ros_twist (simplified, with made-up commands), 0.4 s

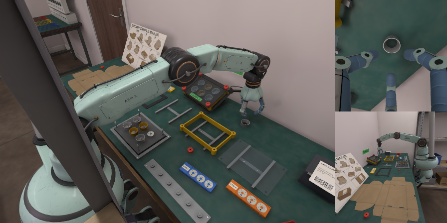R 657 -213 88, 6 -9 -99, 100 2 6, 49, tips 0 -32 146, 28 16 147, -28 16 147. Base. Camera -67 -494 694, 48 59 -65, 75 -66 -4

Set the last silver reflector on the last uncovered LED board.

twist: {linear: {x: 0.001, y: 0.001, z: -0.067}, angular: {x: 0.00, y: 0.00, z: 0.00}}
gripper: {position: 0.049}
thumb: {thumb_x: 0.000, thumb_y: 0.000, thumb_z: 0.000}
index: {index_x: 0.000, index_y: 0.000, index_z: 0.000}
middle: {middle_x: 0.000, middle_y: 0.000, middle_z: 0.000}
cmd_vel: {linear: {x: 0.001, y: 0.000}, angular: {z: 0.000}}
